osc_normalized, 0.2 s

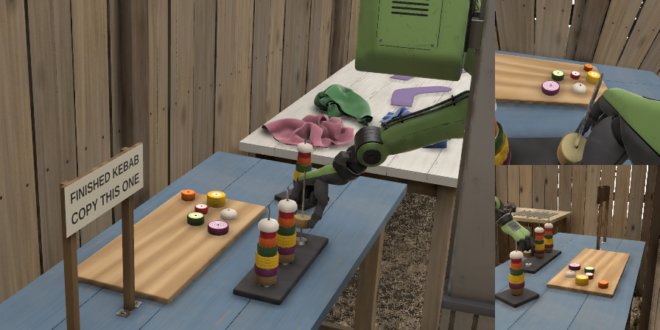R 267 -258 71, 17 30 -94, 87 -49 0, 22, tips 15 21 124, 15 72 126, 6 44 63, -10 43 56. Base. Camera -91 1356 802, 27 -90 -35, -95 -30 3

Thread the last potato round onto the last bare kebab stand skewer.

[0.000, -0.002, -0.139, 0.007, -0.002, -0.013, 0.84, -0.005, -0.027, 0.005, -0.006, 0.027, 0.003, 0.000, 0.000, 0.000, 0.000, 0.000, 0.000, 0.000, 0.000, 0.000]
